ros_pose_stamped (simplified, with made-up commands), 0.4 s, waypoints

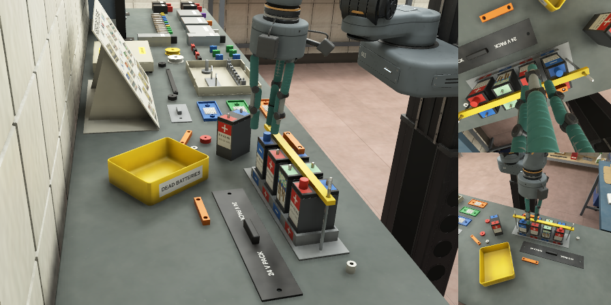R 500 287 167, 5 -1 -100, 43 -90 3, 32. Camera 779 1178 561, -20 -87 -45, -98 21 4
pose: {position: {x: 0.5001, y: 0.2866, z: 0.1671}, orientation: {x: 0.974, y: 0.223, z: 0.024, w: 0.012}}
gripper: {position: 0.0320}

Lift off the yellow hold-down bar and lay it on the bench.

pose: {position: {x: 0.4445, y: 0.3977, z: 0.1591}, orientation: {x: 0.959, y: 0.284, z: 0.001, w: -0.001}}
